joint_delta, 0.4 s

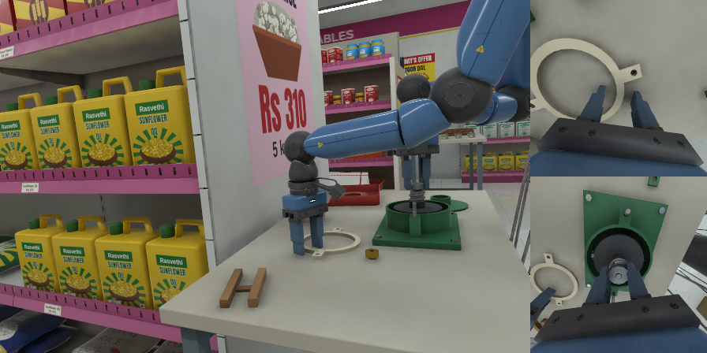R joints -44 -7 113 0 -106 -65, 304 -3 959, 0 0 -100, -95 -32 0, 31. L joints -4 16 66 0 -82 -25, 526 185 854, 0 0 -100, 48 88 0, 46. Torso joints 830. Base. Camera 246 954 1140, 43 -89 -14, -90 -42 -9

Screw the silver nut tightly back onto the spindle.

R498498503497503999486 B500500500
